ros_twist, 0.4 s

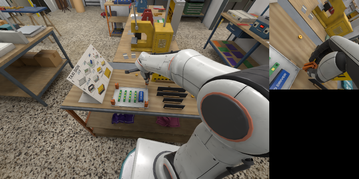R 582 189 144, 4 -22 -97, 99 17 1, 19, tips 22 46 177, 34 87 178, 9 85 178, -14 61 80, -31 59 73. Base. Head 11 51. Camera 16 172 708, 62 12 -78, 20 -98 0

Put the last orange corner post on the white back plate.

twist: {linear: {x: 0.000, y: 0.000, z: -0.017}, angular: {x: 0.00, y: 0.00, z: 0.03}}
gripper: {position: 0.004}
thumb: {thumb_x: 0.000, thumb_y: 0.000, thumb_z: 0.000}
index: {index_x: 0.000, index_y: 0.000, index_z: 0.000}
middle: {middle_x: 0.000, middle_y: 0.000, middle_z: 0.000}
ring: {ring_x: 0.000, ring_y: 0.000, ring_z: 0.000}
little: {little_x: 0.000, little_y: 0.000, little_z: 0.000}
cmd_vel: {linear: {x: 0.000, y: 0.000}, angular: {z: 0.000}}
head: {pan: 0.00, tilt: 0.00}
